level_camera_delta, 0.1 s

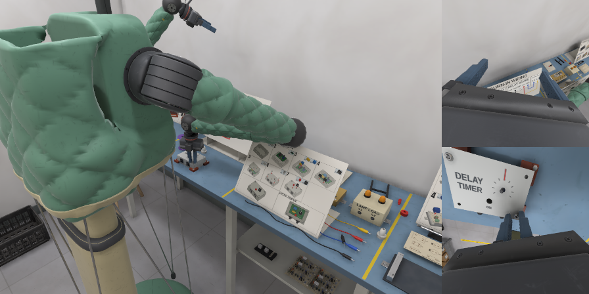R -151 786 1266, 0 100 0, 96 0 -29, 16. L -51 184 1528, 83 51 25, 23 9 -97, 110. Base. Camera 840, 0 49 87, 100 1 0

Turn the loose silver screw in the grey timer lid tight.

R501500499500443500499 L500500500500500500500 B500500500
